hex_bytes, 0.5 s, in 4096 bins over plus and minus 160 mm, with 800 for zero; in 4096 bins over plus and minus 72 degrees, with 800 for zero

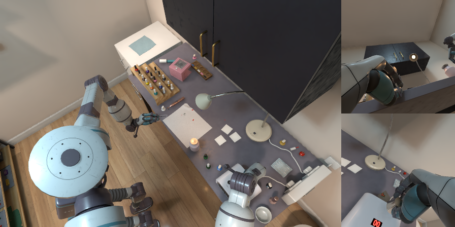R 233 1151 279, -1 100 0, 84 1 54, 24, tips 22 36 153, 34 80 155, 9 80 154. L -310 1338 767, 100 7 2, -7 100 -1, 0, tips 23 -54 149, 33 -70 153, 9 -70 152. Base. Camera 1339, -13 85 51, 99 16 0

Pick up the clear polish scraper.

80089F82A7FB7FC7E4EE48008008008008008008008008008027EE75C800800800FFF80D79D7E07F28477F57FC8477EE800800800
